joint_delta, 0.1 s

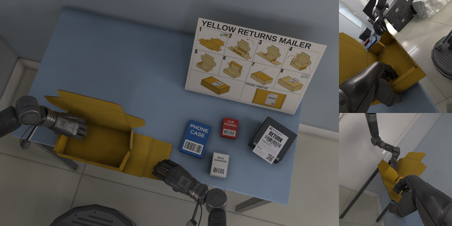R joints 5 57 -22 89 141 -58 -102, 384 -257 787, 20 61 -77, 25 73 64, 36, tips 15 21 125, 21 72 125, 4 73 125, -13 73 121, -28 76 110. L joints 52 35 -58 96 76 -70 -46, 452 92 800, 10 8 -99, 1 100 8, 45, tips 15 -16 124, 21 -75 125, 4 -78 125, -12 -78 121, -27 -80 109. Torso joints 275. Base. Camera 189 -330 2082, 31 7 -95, 24 -97 1

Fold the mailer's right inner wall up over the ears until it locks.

R514500487523483514528501t500500500i500500500m500499499r500501500l500500500 L497498492496488501502505t500500500i500488501m500499500r500500500l500500500
